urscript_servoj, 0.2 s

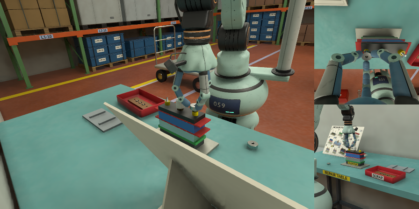R joints -4 18 98 -1 55 138, 475 34 146, 0 -1 -100, -68 -73 0, 24, tips 0 -19 145, 18 10 145, -18 9 146. Torso joints 227. Base. Camera 898 211 357, -74 -52 -42, -55 83 -7
servoj([-0.0743, 0.3069, 1.7041, -0.0228, 0.9606, 2.4094])
rq_move(212)
set_thumb([0.000, -0.019, 0.145])
set_index([0.018, 0.010, 0.145])
set_middle([-0.018, 0.009, 0.146])
set_torso([0.227])
set_base([0.000, 0.000, 0.0000])

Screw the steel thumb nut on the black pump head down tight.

servoj([-0.0745, 0.3000, 1.6969, -0.0226, 0.9730, 2.0430])
rq_move(210)
set_thumb([0.000, -0.020, 0.145])
set_index([0.019, 0.010, 0.145])
set_middle([-0.019, 0.010, 0.146])
set_base([0.000, 0.000, 0.0001])
